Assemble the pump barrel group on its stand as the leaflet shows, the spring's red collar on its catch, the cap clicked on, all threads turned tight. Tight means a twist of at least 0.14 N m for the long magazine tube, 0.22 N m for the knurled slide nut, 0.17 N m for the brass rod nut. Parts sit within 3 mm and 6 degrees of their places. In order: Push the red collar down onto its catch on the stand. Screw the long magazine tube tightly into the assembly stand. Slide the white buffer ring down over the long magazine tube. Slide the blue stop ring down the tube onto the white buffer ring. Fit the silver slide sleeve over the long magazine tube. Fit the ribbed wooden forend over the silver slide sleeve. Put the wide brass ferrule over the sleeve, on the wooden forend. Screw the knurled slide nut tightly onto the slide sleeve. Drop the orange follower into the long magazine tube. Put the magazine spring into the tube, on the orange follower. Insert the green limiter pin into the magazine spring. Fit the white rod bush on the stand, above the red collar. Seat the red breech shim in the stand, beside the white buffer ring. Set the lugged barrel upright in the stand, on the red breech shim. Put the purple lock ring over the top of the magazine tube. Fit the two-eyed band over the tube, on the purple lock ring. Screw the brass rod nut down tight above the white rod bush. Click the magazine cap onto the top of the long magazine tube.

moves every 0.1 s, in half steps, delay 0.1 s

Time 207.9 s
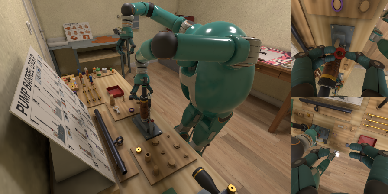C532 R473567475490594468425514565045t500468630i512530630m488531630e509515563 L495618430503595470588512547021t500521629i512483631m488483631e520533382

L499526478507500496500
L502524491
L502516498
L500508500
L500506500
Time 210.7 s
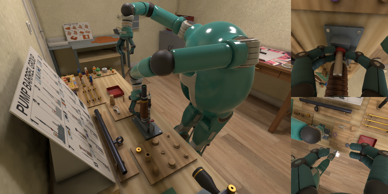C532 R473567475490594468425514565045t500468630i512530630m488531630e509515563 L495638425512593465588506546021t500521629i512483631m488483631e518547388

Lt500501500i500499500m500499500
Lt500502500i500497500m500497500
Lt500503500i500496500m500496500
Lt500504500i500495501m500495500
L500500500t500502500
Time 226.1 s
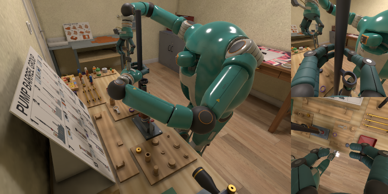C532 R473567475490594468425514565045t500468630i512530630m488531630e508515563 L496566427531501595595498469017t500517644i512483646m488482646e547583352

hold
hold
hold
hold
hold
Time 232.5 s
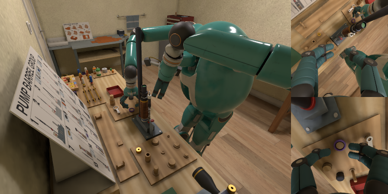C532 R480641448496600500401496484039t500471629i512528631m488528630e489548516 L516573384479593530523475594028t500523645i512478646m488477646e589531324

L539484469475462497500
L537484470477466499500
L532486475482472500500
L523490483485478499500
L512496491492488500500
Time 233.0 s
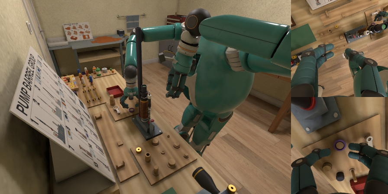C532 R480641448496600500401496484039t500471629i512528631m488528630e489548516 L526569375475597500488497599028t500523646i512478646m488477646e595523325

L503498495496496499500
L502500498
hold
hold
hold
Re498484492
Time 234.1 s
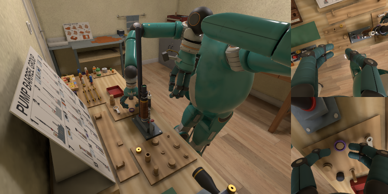C532 R481641448496600500401496484039t500471629i512528631m488528630e490535507 L528568374476597496485501599028t500523646i512478646m488477646e595523325

R500498498e514454458
Re515458456
Re516464460
hold
hold
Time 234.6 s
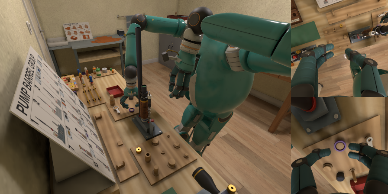C532 R480640448496600500401496484039t500471629i512528631m488528630e493525497 L528568374476597496485501599028t500523646i512478646m488477646e595523325

hold
hold
hold
R500512500
R498522502
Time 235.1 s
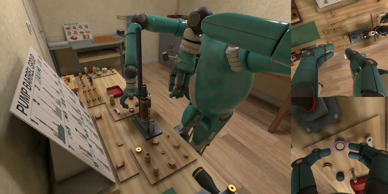C532 R480641448496600500401496484039t500471629i512528631m488528630e493526497 L528568374476597496485501599028t500523646i512478646m488477646e595523325

R498526502
R498524500498498500500
R500520500
R500518500
R500512500
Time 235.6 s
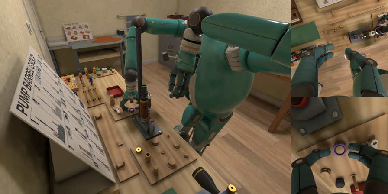C532 R480647449496600499401496483039t500471629i512528631m488528630e493531496 L528568374476597496485501599028t500523646i512478646m488477646e595523325

hold
hold
Rt500504500i500496500m500496500
Rt500505500i500495500m500495500
Ri500495500
Rt500503500i500495500m500495500
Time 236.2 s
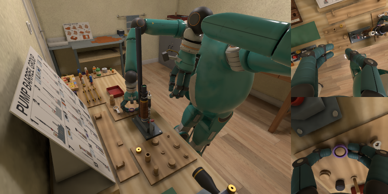C532 R480648449496600499401496483032t500475629i512524631m488525630e493532496 L528568374476597496485501599028t500523646i512478646m488477646e595523325

Ri500495500m500495500
Rt500499500i500499500m500499500
Rt500502498i500498498m500498498
Rt500505497i500496498m500496498
Rt500506497i500495498m500496498
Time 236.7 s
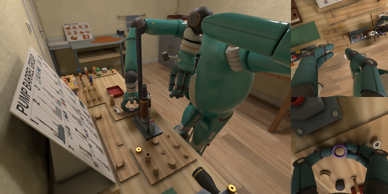C532 R480648449496600499401496483028t500476629i512521630m488522630e493532496 L528568374476597496485501599028t500523646i512478646m488477646e595523325

Rt500507497i500494498m500494498
Rt500507498i500494498
hold
Ri500494498
R500498500
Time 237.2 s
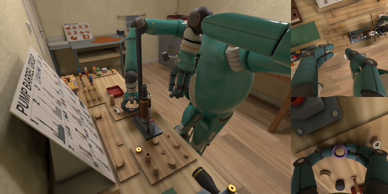C532 R480648449496600499401496483027t500477629i512521630m488521630e493532496 L528568374476597496485501599028t500523646i512478646m488477646e595523325

R500488500
R498474500
R498456502499496504500e507458505
R500440508499490506500e510440508
R501422516500486510500
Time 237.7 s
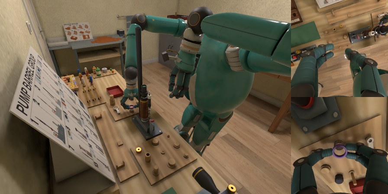C532 R480639449493600498402493480027t500477629i512521630m488521630e494523498 L528568374476597496485501599028t500523646i512478646m488477646e595523325

R505412523502484510500
R514404528502482512500e523418542
R526408527502482512500e524428548
R543414518504482511500
R559422508506482509500
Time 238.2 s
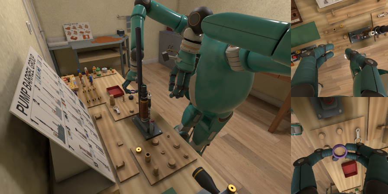C532 R485614456483598498408483464027t500477629i512521630m488521630e501501508 L528568374476597496485501599028t500523646i512478646m488477646e595523325

R569430490508484507500
R572438475509486504500
R573446458509486502500
R569448449507488503500e542462455
R563452438508490500500
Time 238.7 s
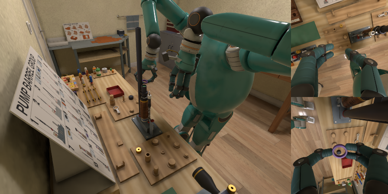C532 R504597448478597502415481451027t500477629i512521630m488521630e512488501 L528568374476597496485501599028t500523646i512478646m488477646e595523325

R557454429508490500500
R543454422508490498500
R526456417509490496500
R495460415513490493500e509522445
R465464421513490493500
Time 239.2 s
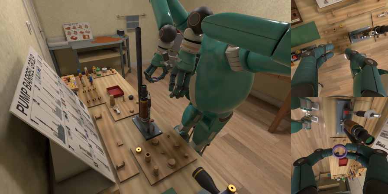C532 R512585427479597509420488441027t500477629i512521630m488521630e517489485 L528568374476597496485501599028t500523646i512478646m488477646e595523325

R442474439511490494500
R433488461509492494500
R450504484505496497500
R473520499
R493522504
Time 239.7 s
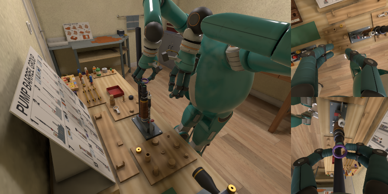C532 R500583418483597516423497437027t500477629i512521630m488521630e514498479 L527568374476597496485501599028t500523646i512478646m488477646e595523325

R498514502
R500508500
R500506500
R500504500
R500502500
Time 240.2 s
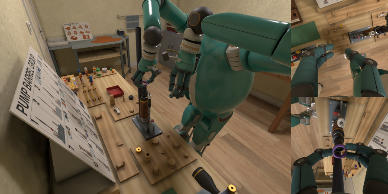C532 R500586418482597515423496436027t500477629i512521630m488521630e513499478 L528568374476597496485501599028t500523646i512478646m488477646e595523325

R500502500
hold
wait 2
R500506500
R500510500502500500500
R500514502
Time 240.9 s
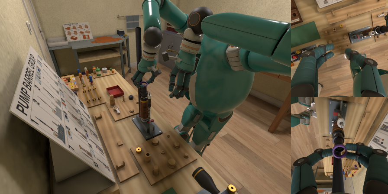C532 R500587418483597516423496436027t500477629i512521630m488521630e513500478 L528568374476597496485501599028t500523646i512478646m488477646e595523325

R500514500
R500522500
R500530500502500502500e503508487
R500532500
R500526500t500505498i500496499m500496499
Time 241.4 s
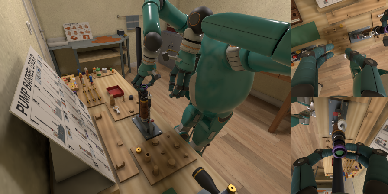C532 R500593418482597517423497436027t500477629i512520630m488521630e513503475 L528569374476597496485501599028t500523646i512478646m488477646e595524325

R500514500t500502500i500498500m500498500
Rt500499500i500501500m500501500
Rt500498500i500502500m500502499
Rt500497500i500503500m500503499
Rt500497500i500503500m500503500
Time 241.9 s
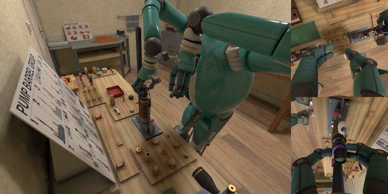C532 R500596418482597517423497436031t500475629i512522630m488523630e513504475 L528568374476597496485501599028t500523646i512478646m488477646e595523325

R500498500500500502500
Rt500499500i500503500
Rm500501500
Ri500502501
Rt500500501
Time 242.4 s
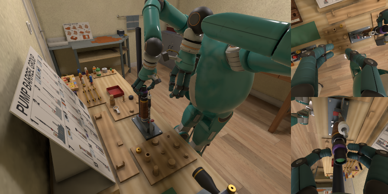C532 R500595418481597517423497436037t500472630i512527631m488526630e513503475 L528568374476597496485501599028t500523646i512478646m488477646e595523325

Rm500501501
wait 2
R502478498 L508498488505500503500
R507454496t500505500i500496500m500496500 L517498474509500506500
R524442505498500500500i500495500m500495500 L525496464514500507500
R541446518496502499500t500501500i500499500m500499500 L527496462516500507500
R559456539493504497500t500503499i500498499m500497499 L523494464512500508500
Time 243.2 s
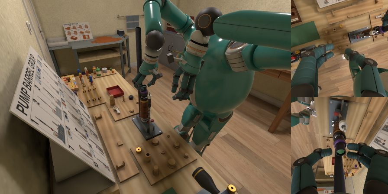C532 R503586419481597516423496436030t500476630i512523631m488523631e515496479 L531568368472596503485492599028t500523646i512478646m488477646e616513331

R569474557491504498500t500501500i500498500m500498500e514442556 L517494472509500506500
R557502576489504498500t500502499i500497499m500496499e508448568 L509496484
R534528585489506496500t500506497i500493498m500493498e494470567 L505500493502500502500
R499550584491506496500t500501500i500499500m500498500e477494564
R469562578493504495500t500499501i500501501m500502501e465514558 Le497506496
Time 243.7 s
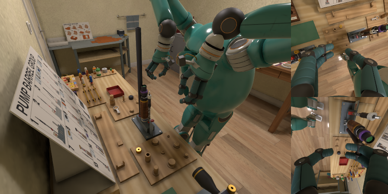C532 R516586437484598508420492441022t500480628i512519629m488518630e514486496 L535567363468594510485485598028t500523646i512478646m488477646e625508337

R444558567495504497500
R432560555495504497500
R424564545495504497500m500501500
R415558534496504499500
R411556523498504498500e464552522
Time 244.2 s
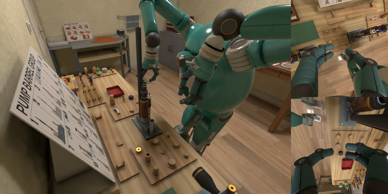C532 R499602453488599503418491444026t500478629i512521631m488521631e503497509 L535567363468594509485485598028t500523646i512478646m488477646e625509336

R411558513497504496500e466554513
R413560502495504497500 L500500500
R415564495496504499500
R419566486496504499500
R424572479498504498500
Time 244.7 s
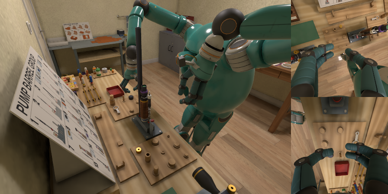C532 R476619454491600500415492448026t500478629i512521631m488521631e494515510 L535567363468594509485485598028t500523646i512478646m488477646e625509336

R429576474498504498500
R435576471496504499500
R450560474496502499500
R465544481498502498500
R481522490
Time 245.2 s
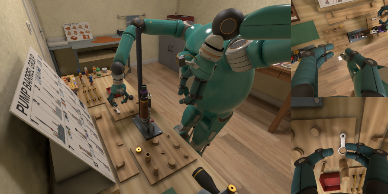C532 R459638447494600498413494450026t500478629i512521631m488521631e490537503 L534567363468594509485485598028t500523646i512478646m488477646e625509336

R495510495
hold
hold
R500500500
hold
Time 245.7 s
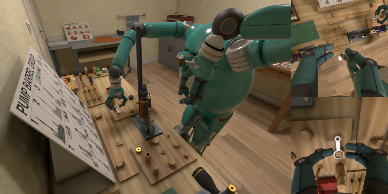C532 R458640446493600498413493451026t500478629i512521631m488521631e490538502 L535567363468594509485485598028t500523646i512478646m488477646e625509336

R500502500
R500510500498500500500
R502522500e501510494
R502526500
R502522500
R500520500
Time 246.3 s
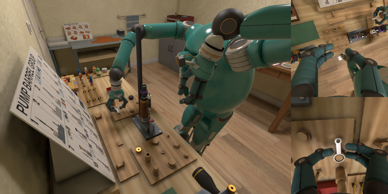C532 R458645446493600497413493451026t500478629i512521631m488521631e491541501 L535567363468594509485485598028t500523646i512478646m488477646e625509336

R500518500
R500512500
hold
hold
Rt500505500i500496500m500496500
Ri500495500m500495500
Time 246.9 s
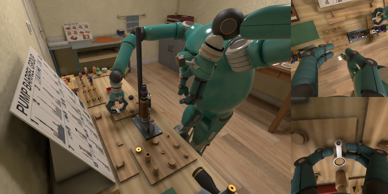C532 R458647446493600497413493451026t500478629i512521631m488521631e491543500 L535567363468594509485485598028t500523646i512478646m488477646e625509336

Rt500505500i500495500m500495500
Rt500503500i500495500m500495500
Rt500502500i500495500m500495500
Rt500503500i500495500m500495500
Rt500503500i500495500m500495500
